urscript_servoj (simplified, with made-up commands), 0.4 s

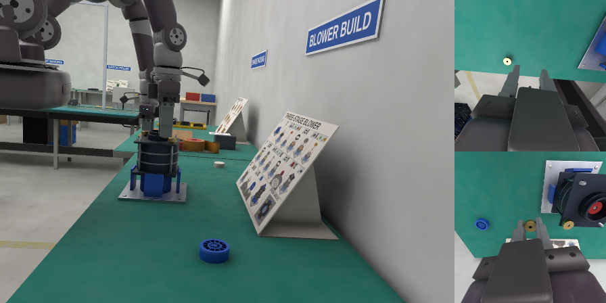R joints -12 11 40 105 -2 24 -160, 373 -124 205, 1 -1 -100, 9 100 -1, 24. L joints 16 30 39 94 2 16 -39, 399 282 119, 0 -1 -100, -36 -93 1, 43. Torso joints 809. Base. Camera 188 -964 326, 38 91 -18, 92 -37 9
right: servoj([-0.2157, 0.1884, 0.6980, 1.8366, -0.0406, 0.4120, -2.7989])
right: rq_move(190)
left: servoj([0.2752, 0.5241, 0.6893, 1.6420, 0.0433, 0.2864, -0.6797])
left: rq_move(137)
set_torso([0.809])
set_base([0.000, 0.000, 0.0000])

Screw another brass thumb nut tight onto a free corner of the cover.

right: servoj([-0.5104, 0.1650, 0.6817, 1.8533, -0.0165, 0.4437, -2.7847])
right: rq_move(255)
left: servoj([0.4585, 0.6624, 0.6716, 1.5179, 0.0077, 0.2823, -0.4551])
set_base([0.000, 0.000, 0.0003])
